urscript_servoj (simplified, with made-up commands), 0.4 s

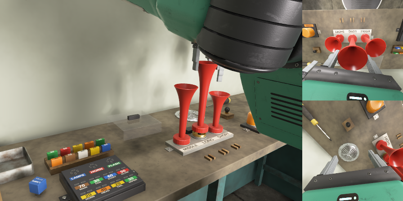R joints 81 54 -81 98 -95 93 -23, 606 -320 201, 1 0 -100, -92 39 -1, 93. L joints 105 3 -96 97 -77 83 83, 472 -119 279, 1 0 -100, 16 99 0, 79. Torso joints 688. Base. Camera -103 508 412, 78 -55 -30, -56 -83 4
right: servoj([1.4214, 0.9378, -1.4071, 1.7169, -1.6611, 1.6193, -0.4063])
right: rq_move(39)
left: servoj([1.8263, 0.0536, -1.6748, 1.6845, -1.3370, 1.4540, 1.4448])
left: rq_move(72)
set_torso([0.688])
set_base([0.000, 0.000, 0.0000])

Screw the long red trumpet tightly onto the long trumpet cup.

left: servoj([1.8140, 0.0555, -1.6865, 1.6908, -1.3511, 1.4421, 1.4482])
left: rq_move(89)
set_base([0.000, 0.000, -0.0003])
